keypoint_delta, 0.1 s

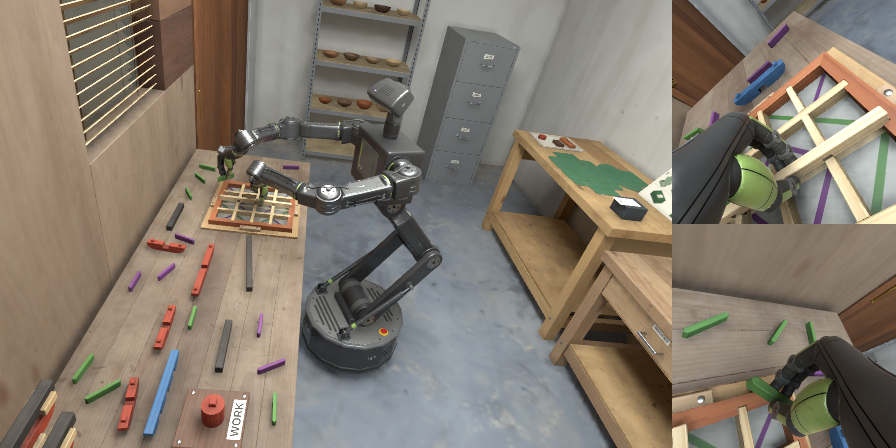R -340 890 1636, 0 100 0, -76 0 66, 6, tips 15 35 124, 24 56 125, 7 55 126, -10 42 56, -22 42 51. L -171 938 1546, -1 100 4, 1 4 -100, 8, tips 16 -34 124, 24 -57 126, 7 -57 126, -10 -43 56, -22 -42 51. Base. Camera 984, 8 54 83, 99 -14 0

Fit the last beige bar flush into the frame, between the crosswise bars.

R500500500496500504504500496t501508498i499496499m499496498r500500501l500500500 L500500500500500508500501492t501491497i499505498m500504499r500501500l501500500 B500500500
